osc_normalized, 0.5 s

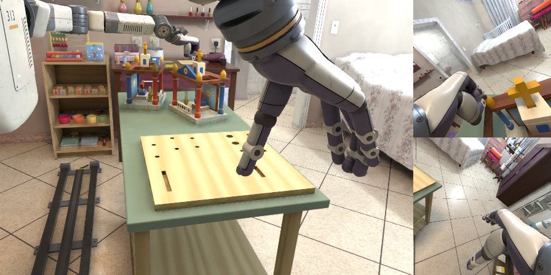R 479 -424 286, 0 1 -100, 100 0 0, 96, tips 15 -12 123, 21 106 124, 4 106 125, -13 107 122, -28 104 102. L 636 683 211, 37 10 -92, -79 -49 -37, 0, tips 21 -44 80, 17 -51 126, 6 -43 74, -10 -40 66, -22 -39 59. Base. Camera 294 -704 439, 26 89 -38, 96 -26 5

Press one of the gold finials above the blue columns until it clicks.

[0.032, 0.031, 0.009, -0.008, 0.007, 0.000, -1.00, 0.000, 0.000, 0.000, 0.000, 0.000, 0.000, 0.000, 0.000, 0.000, 0.000, 0.000, 0.000, 0.000, 0.000, 0.000, 0.000, -0.002, 0.039, 0.000, 0.000, 0.000, 1.00, 0.000, 0.000, 0.000, 0.003, 0.016, -0.008, 0.000, 0.000, 0.000, 0.000, 0.000, 0.000, 0.000, 0.000, 0.000, 0.000, 0.000, 0.000]
